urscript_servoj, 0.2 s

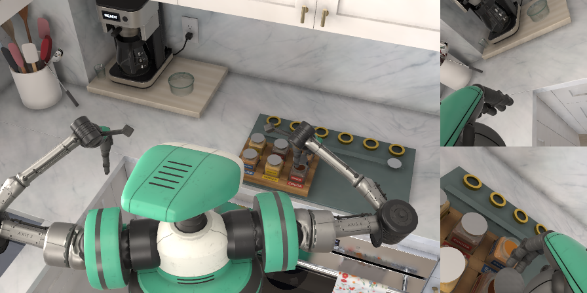R joints -22 82 44 136 61 -91 68, 407 -362 121, 0 2 -100, 86 -51 0, 43, tips 15 17 124, 24 75 125, 7 76 125, -10 40 64, -21 39 58. L joints 111 78 -71 135 85 -92 57, 392 228 222, 0 0 -100, -100 0 0, 96, tips 15 12 123, 21 -106 124, 4 -106 125, -13 -107 122, -28 -104 102. Torso joints 252. Base. Camera -659 -8 1258, 71 -7 -70, -11 -99 -2
servoj([-0.3829, 1.4359, 0.7596, 2.3650, 1.0702, -1.5904, 1.1788]) # right
rq_move(140) # right
set_thumb([0.015, 0.017, 0.124]) # right
set_index([0.024, 0.075, 0.125]) # right
set_middle([0.007, 0.076, 0.125]) # right
set_ring([-0.010, 0.040, 0.064]) # right
set_little([-0.021, 0.039, 0.058]) # right
servoj([1.9450, 1.3548, -1.2309, 2.3581, 1.4857, -1.6004, 0.9891]) # left
rq_move(0) # left
set_thumb([0.015, 0.012, 0.123]) # left
set_index([0.021, -0.106, 0.124]) # left
set_middle([0.004, -0.106, 0.125]) # left
set_ring([-0.013, -0.107, 0.122]) # left
set_little([-0.028, -0.104, 0.102]) # left
set_torso([0.252])
set_base([0.000, 0.000, 0.0000])

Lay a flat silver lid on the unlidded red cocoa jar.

servoj([-0.4146, 1.3765, 0.7811, 2.3734, 1.0583, -1.5668, 1.1603]) # right
rq_move(145) # right
set_thumb([0.015, 0.018, 0.124]) # right
set_middle([0.007, 0.075, 0.125]) # right
set_ring([-0.010, 0.040, 0.065]) # right
set_little([-0.021, 0.039, 0.059]) # right
servoj([1.9471, 1.3529, -1.2294, 2.3582, 1.4873, -1.6031, 0.9906]) # left
